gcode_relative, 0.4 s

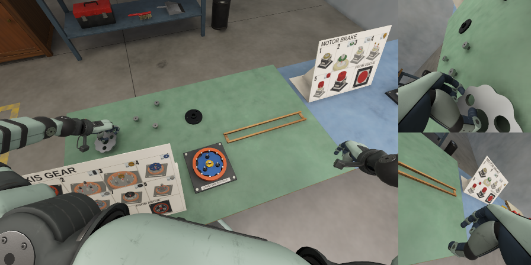R 421 -380 173, 1 0 -100, 98 -18 1, 20, tips 12 16 104, 13 62 105, 5 36 62, -8 34 55. L 406 466 31, -1 0 -100, -84 55 1, 18, tips 13 -16 93, 15 -56 92, 5 -37 54, -8 -35 48. Base. Head 12 60. Camera 120 16 716, 49 10 -87, 21 -98 0

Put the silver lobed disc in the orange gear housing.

T1 G91 G1 X0.0 Y0.3 Z0.1 A0.0 B0.0 C0.0 S20.6
T2 G91 G1 X15.0 Y-31.8 Z35.4 A0.8 B1.4 C2.9 S2.7
T2 M100 (ring) 0.0 -0.9 -0.9
